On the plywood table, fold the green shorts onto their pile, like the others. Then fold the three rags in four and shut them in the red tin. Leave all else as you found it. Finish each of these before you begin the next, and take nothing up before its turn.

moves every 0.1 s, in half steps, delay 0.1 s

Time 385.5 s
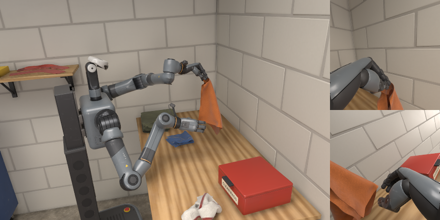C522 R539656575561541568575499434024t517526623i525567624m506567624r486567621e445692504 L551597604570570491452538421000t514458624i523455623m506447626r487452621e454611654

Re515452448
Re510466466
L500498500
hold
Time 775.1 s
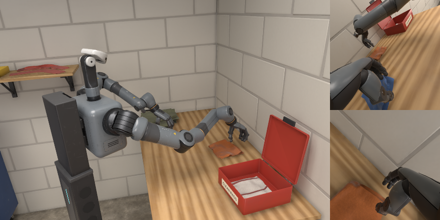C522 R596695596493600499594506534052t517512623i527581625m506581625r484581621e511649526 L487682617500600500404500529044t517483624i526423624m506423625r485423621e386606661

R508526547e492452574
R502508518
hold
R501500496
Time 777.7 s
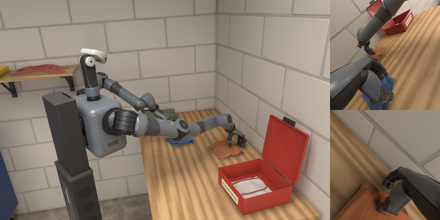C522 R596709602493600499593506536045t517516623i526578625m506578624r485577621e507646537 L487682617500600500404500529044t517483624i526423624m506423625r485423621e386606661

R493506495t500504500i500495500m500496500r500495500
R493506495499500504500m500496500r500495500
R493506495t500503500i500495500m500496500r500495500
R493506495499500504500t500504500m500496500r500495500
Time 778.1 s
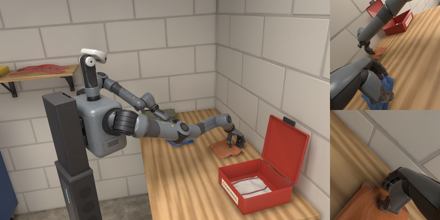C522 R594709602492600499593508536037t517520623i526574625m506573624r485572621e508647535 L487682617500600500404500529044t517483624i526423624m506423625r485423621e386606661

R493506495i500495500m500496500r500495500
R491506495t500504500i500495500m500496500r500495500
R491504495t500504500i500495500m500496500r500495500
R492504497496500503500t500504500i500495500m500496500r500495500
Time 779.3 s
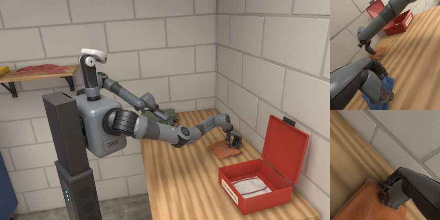C522 R591709600490599498593510536009t517533624i525559625m506559624r487554621e508651530 L487682617500600500404500529044t517483624i526423624m506423625r485423621e386606661

Rt499505500i499493499m500495500r501494500
Rt499506500m500495500
Rt500507499i499493499m500495500
Rt500503499m500494500
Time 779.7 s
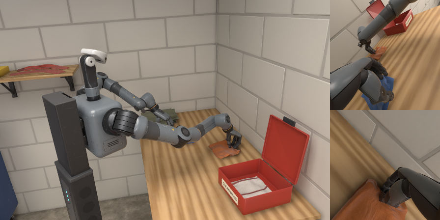C522 R591709600490599498593510536004t517535625i524554625m506555625r487548622e508651530 L487682617500600500404500529044t517483624i526423624m506423625r485423621e386606661

Rm500493499
Rt500509497m500497498
Rt503525491i499487495m500494496
Rt505539482i498480490m500491494
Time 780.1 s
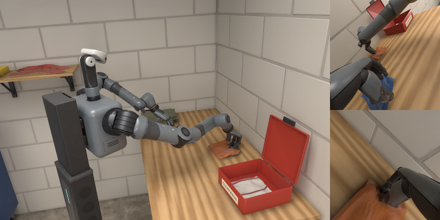C522 R591709600490599498593510536000t516535624i524552625m506552625r487548621e508651530 L487682617500600500404500529044t517483624i526423624m506423625r485423621e386606661

Rt507543477i498475487m500488493
hold
hold
R496486501
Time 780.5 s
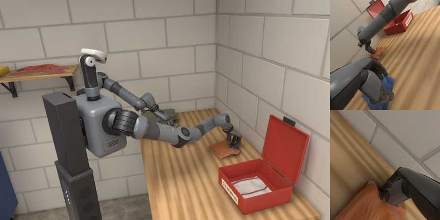C522 R591709600490599498593510536000t515539624i524552625m506552625r487548621e508651530 L487682617500600500404500529044t517483624i526423624m506423625r485423621e386606661

R494468499499500496500
R494460499501500494500i498474487
R494460497501500494500
R492458499
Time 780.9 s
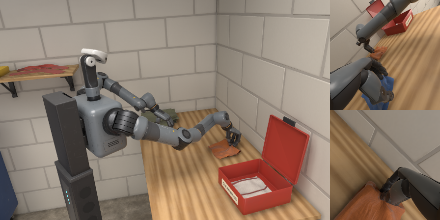C522 R590703600493600498593508536000t515539624i524552625m506552625r487547621e509653525 L487682617500600500404500529044t517483624i526423624m506423625r485423621e386606661

R492460497499500496500
R485452494m500487493
R478444489
R476440485500502500500
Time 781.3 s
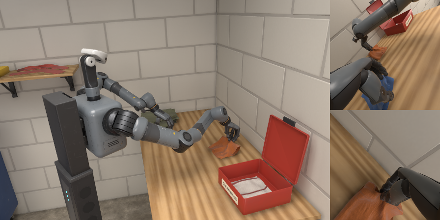C522 R587693599495600498593505536000t515539624i524552625m506552625r487547621e510654520 L487682617500600500404500529044t517483624i526423624m506423625r485423621e386606661

R474440483e508498473
R474440483e509496475
R476442485e508494481
R476440485500502502500e508492485
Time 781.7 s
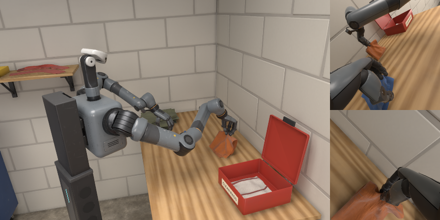C522 R582680595496600498593505535000t515539624i524552625m506552625r487547621e511653514 L487682617500600500404500529044t517483624i526423624m506423625r485423621e386606661

R476442483
R482448470
R488458457498502500500
R491464451
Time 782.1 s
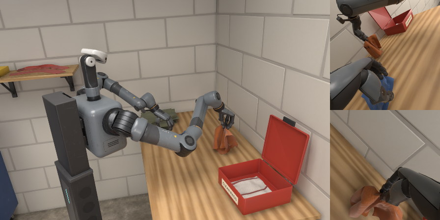C522 R577669590495600499594505534000t515539624i524552625m506552625r487547621e512652509 L487682617500600500404500529044t517483624i526423624m506423625r485423621e386606661

R491464451500502502500
R493462450
R493460450498502502500
R491464451498504502500
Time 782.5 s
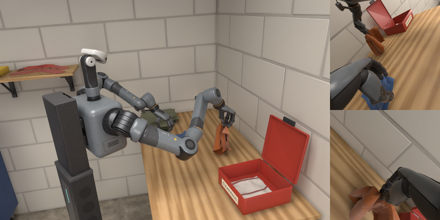C522 R575661580495600499594505533000t515539624i524552625m506552625r487547621e513652502 L487682617500600500404500529044t517483624i526423624m506423625r485423621e386606661

R492462453
R492462453
R493462450498502500500
R493462450
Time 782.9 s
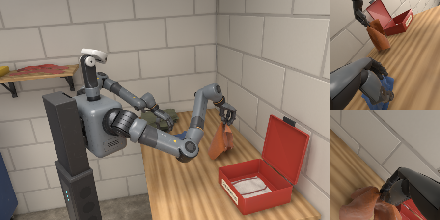C522 R573653569494600498595506531000t515539624i524552625m506552625r487547621e513651496 L487682617500600500404500529044t517483624i526423624m506423625r485423621e386606661

R493464446498502502500
R496476442500502502500
R499488436500502502500
R503494433498502502500
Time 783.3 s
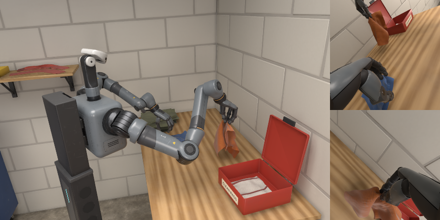C522 R572646557493600498595507529000t515539624i524552625m506552625r487547621e512651489 L487682617500600500404500529044t517483624i526423624m506423625r485423621e386606661

R503494433498502502500
R503494433e489494451
R503494433498502502500e489480435
R503492433e488466425
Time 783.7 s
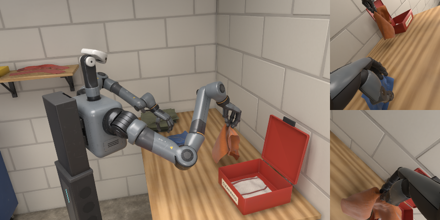C522 R573645543492600498596508528000t515539624i524552625m506552625r487547621e509650478 L487682617500600500404500529044t517483624i526423624m506423625r485423621e386606661

R501492433498502502500e483474434
R501492435e482490454
R504494437500502502500e478492455
R504494437e477482451
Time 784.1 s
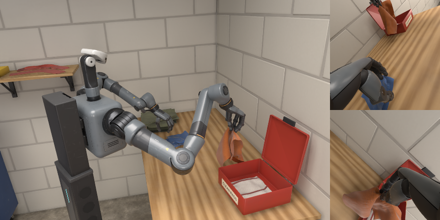C522 R573644528491600498596510527000t515539624i524552625m506552625r487547621e505646466 L487682617500600500404500529044t517483624i526423624m506423625r485423621e386606661

R503494435498502502500e478486457
R504498437
R507502445498500502500
R511504450
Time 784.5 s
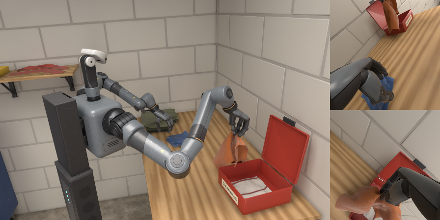C522 R574643515490599497596511526000t515539624i524552625m506552625r487547621e501645459 L487682617500600500404500529044t517483624i526423624m506423625r485423621e386606661

R511506450498500502500
R509506448
R509504446498500502500
R509504446
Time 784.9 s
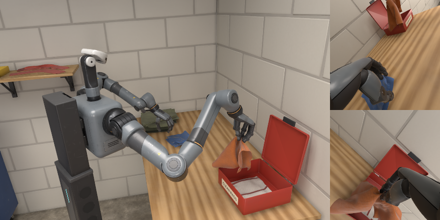C522 R576644504488599497596512526000t515539624i524552625m506552625r487547621e498646456 L487682617500600500404500529044t517483624i526423624m506423625r485423621e386606661

R509504450498500502500
R506502469
hold
hold
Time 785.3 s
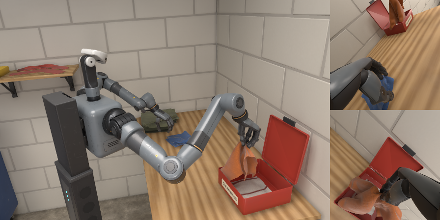C522 R577645495487599496595514526000t515539624i524552625m506552625r487547621e497646455 L487682617500600500404500529044t517483624i526423624m506423625r485423621e386606661

R501498504
hold
hold
hold
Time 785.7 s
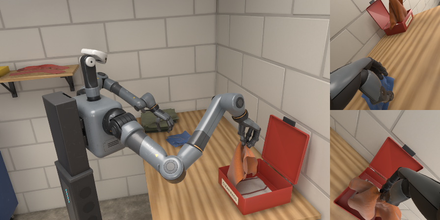C522 R578645495487599496596514526000t515539624i524552625m506552625r487547621e497646455 L487682617500600500404500529044t517483624i526423624m506423625r485423621e386606661

R498500498
hold
hold
R500500500
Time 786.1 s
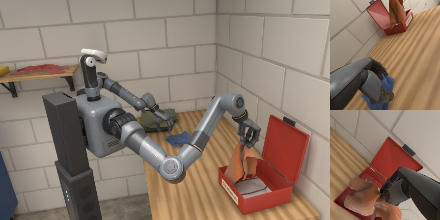C522 R577645495487599496596514526000t515539624i524552625m506552625r487547621e497646455 L487682617500600500404500529044t517483624i526423624m506423625r485423621e386606661

hold
hold
hold
hold
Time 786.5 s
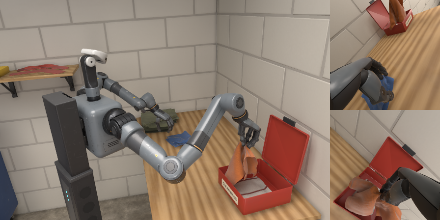C522 R577645495487599496596514526000t515539624i524552625m506552625r487547621e497646455 L487682617500600500404500529044t517483624i526423624m506423625r485423621e386606661

hold
hold
hold
hold
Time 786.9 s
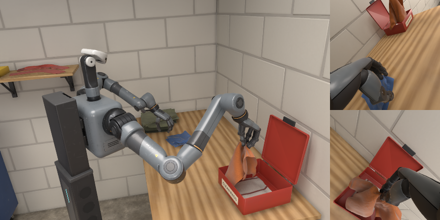C522 R577645495487599496596514526000t515539624i524552625m506552625r487547621e497646455 L487682617500600500404500529044t517483624i526423624m506423625r485423621e386606661

hold
hold
hold
hold
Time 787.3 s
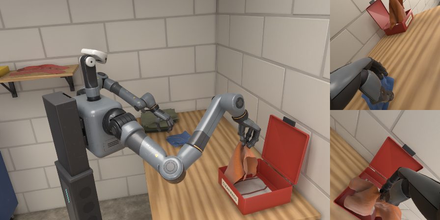C522 R577645495487599496596514526000t515539624i524552625m506552625r487547621e497646455 L487682617500600500404500529044t517483624i526423624m506423625r485423621e386606661

hold
hold
hold
hold
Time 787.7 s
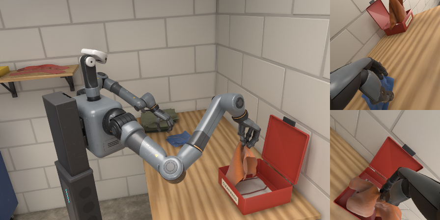C522 R577645495487599496596514526000t515539624i524552625m506552625r487547621e497646455 L487682617500600500404500529044t517483624i526423624m506423625r485423621e386606661

hold
hold
hold
hold
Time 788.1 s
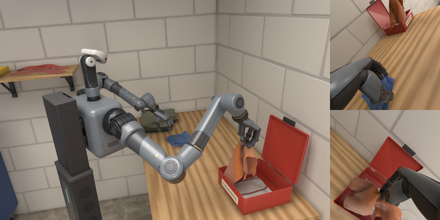C522 R577645495487599496596514526000t515539624i524552625m506552625r487547621e497646455 L487682617500600500404500529044t517483624i526423624m506423625r485423621e386606661

hold
hold
hold
hold
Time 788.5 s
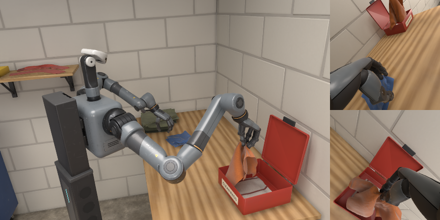C522 R577645495487599496596514526000t515539624i524552625m506552625r487547621e497646455 L487682617500600500404500529044t517483624i526423624m506423625r485423621e386606661

hold
hold
hold
hold
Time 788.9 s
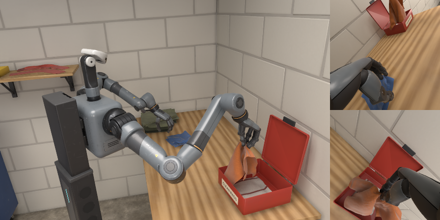C522 R577645495487599496596514526000t515539624i524552625m506552625r487547621e497646455 L487682617500600500404500529044t517483624i526423624m506423625r485423621e386606661

hold
hold
hold
hold
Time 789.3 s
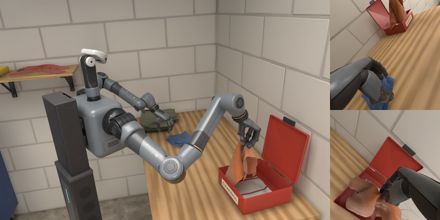C522 R577645495487599496596514526000t515539624i524552625m506552625r487547621e497646455 L487682617500600500404500529044t517483624i526423624m506423625r485423621e386606661

hold
hold
hold
hold
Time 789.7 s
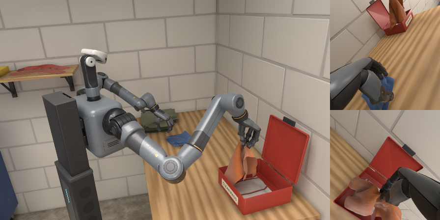C522 R577645495487599496596514526000t515539624i524552625m506552625r487547621e497646455 L487682617500600500404500529044t517483624i526423624m506423625r485423621e386606661

hold
hold
hold
hold
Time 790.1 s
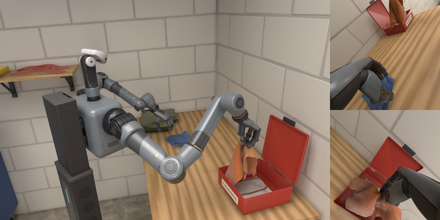C522 R577645495487599496596514526000t515539624i524552625m506552625r487547621e497646455 L487682617500600500404500529044t517483624i526423624m506423625r485423621e386606661

hold
hold
hold
hold
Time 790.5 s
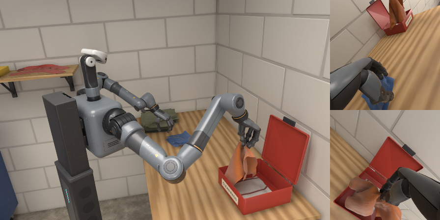C522 R577645495487599496596514526000t515539624i524552625m506552625r487547621e497646455 L487682617500600500404500529044t517483624i526423624m506423625r485423621e386606661

hold
hold
hold
hold
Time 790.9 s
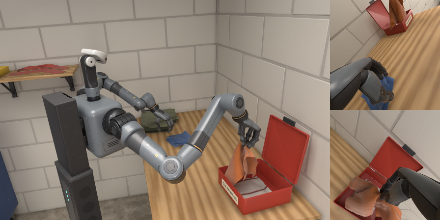C522 R577645495487599496596514526000t515539624i524552625m506552625r487547621e497646455 L487682617500600500404500529044t517483624i526423624m506423625r485423621e386606661

hold
hold
R495478509502500498500 L501498496500502498500t500504500i500496500m500497500r500496500
R492458515503500494500 L503496494497504496500t500510500i501491500m500491500r499490500
R489448520503500492500e507472493 L501494494497506494500t500513500i501488500m500488500r499488500
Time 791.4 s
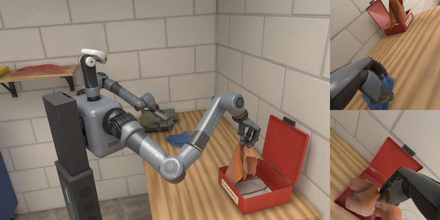C522 R577642496488599497596512526000t515539624i524552625m506552625r487547621e498645455 L488682616501600500405501530047t517485624i526421624m506421625r485421621e386607661

R489448520501500494500e504460483 L501496494497506494500r499491500
R488448518501500494500e507462489 L501496494497506494500
R489452520503500494500 L503496494497504496500
R482464531503500494500e506482499 L503494494499504496500
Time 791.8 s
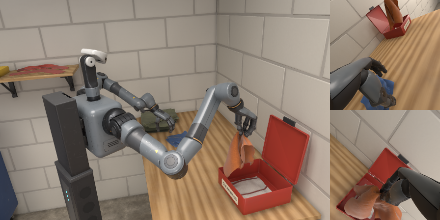C522 R575631500493600498596507526000t515539624i524552625m506552625r487547621e499638453 L488681615505600497406505534069t517496624i527411624m506411625r484410621e386607661

R471478542501498496500e499478490 L503496494499506494500
R466484547502496498500e499476490 L501496494497506494500
R464484547502496498500 L501496494497504494500
R466484547502496498500 L503494494497504494500
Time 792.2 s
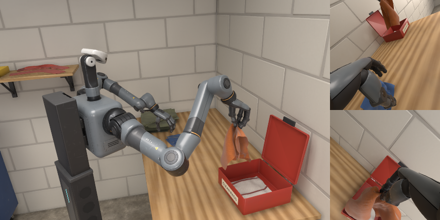C522 R569626509497600499596504528000t515539624i524552625m506552625r487547621e499634452 L489680614508600496408509538070t517497624i527410624m506410625r484410621e385607661

R468484547502496498500 L503496494497506496500
R468484547502496498500e506480501 L503496494497506496500
R468484545502496498500e501462492 L503496492497506494500
R466484545502496498500e501462492 L501496492499504494500
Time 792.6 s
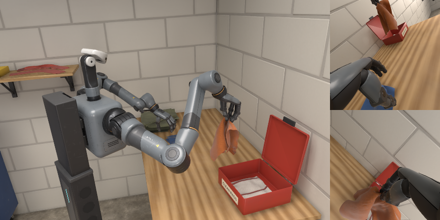C522 R562623520499600500595501531000t515539624i524552625m506552625r487547621e500629452 L490679612511599494410513541070t517497624i527410624m506410625r484410621e385607661

R464486545500496498500 L501494494499504494500
R466490545502496498500 L501494494497506494500
R466496545502494498500 L503496494497506496500
R465500543502494498500 L503498494497504496500
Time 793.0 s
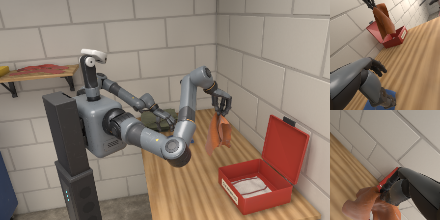C522 R555620530500600500594500534000t515539624i524552625m506552625r487547621e502624453 L490678610515598492412517545070t517497624i527410624m506410625r484410621e385607661

R465498543502494498500 L503496492497504494500
R465498543502494498500 L503496492497506494500
R463498543502494498500 L501496494497506494500
R466498545502494498500 L501496494497506496500
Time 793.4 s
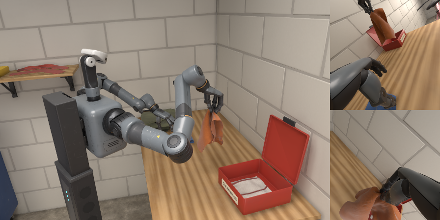C522 R548620539502600501593497538000t515539624i524552625m506552625r487547621e503619454 L491677609518598489415521548070t517497624i527410624m506410625r484410621e385607661

R466498545502494498500 L503496494497506496500
R465498543502494498500 L503494494499504494500
R467498541502494498500 L503496494499504494500
R479498525
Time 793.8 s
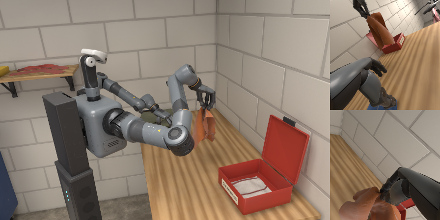C522 R540620549504600501591496542000t515539624i524552625m506552625r487547621e505612456 L492676607522597487417525550070t517497624i527410624m506410625r484410621e385607661

hold
hold
R502500498502500500500
L500498500
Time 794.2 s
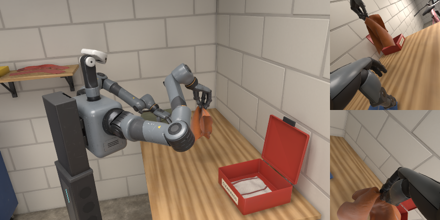C522 R539620551504600502590495542000t515539624i524552625m506552625r487547621e505612456 L492676607522597487418526551070t517497624i527410624m506410625r484410621e385607661

R498500500
hold
hold
hold
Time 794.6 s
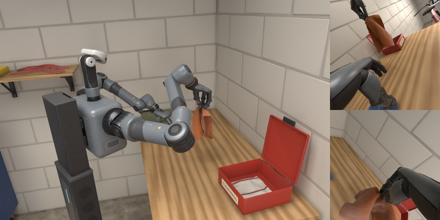C522 R539620551505600503590495542000t515539624i524552625m506552625r487547621e505612456 L492676607522597487418526551070t517497624i527410624m506410625r484410621e385607661

hold
hold
hold
hold
